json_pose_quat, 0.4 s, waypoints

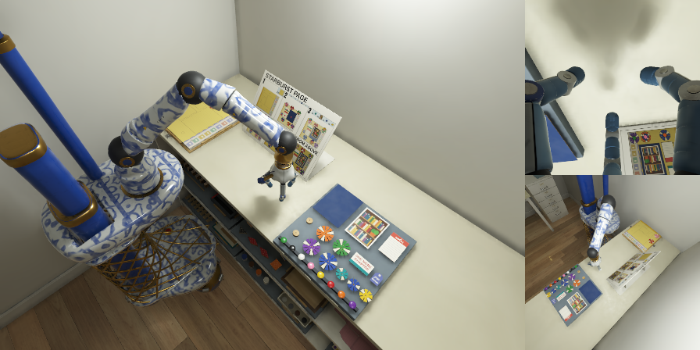R 430 -388 69, -1 1 -100, 65 76 0, 69, tips 0 -43 147, 37 21 147, -37 21 146. Base. Camera -63 -812 983, 42 45 -79, 73 -68 0
{"arm": {"position": [0.430, -0.388, 0.069], "rotation": [0.005, -0.346, -0.938, -0.002], "gripper": 0.069, "thumb": [0.000, -0.043, 0.147], "index": [0.037, 0.021, 0.147], "middle": [-0.037, 0.021, 0.146]}, "base": [0.000, 0.000, 0.000]}

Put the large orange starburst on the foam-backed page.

{"arm": {"position": [0.428, -0.396, 0.069], "rotation": [0.003, -0.346, -0.938, 0.000], "gripper": 0.070, "thumb": [0.000, -0.042, 0.147], "index": [0.036, 0.021, 0.147], "middle": [-0.038, 0.021, 0.146]}}
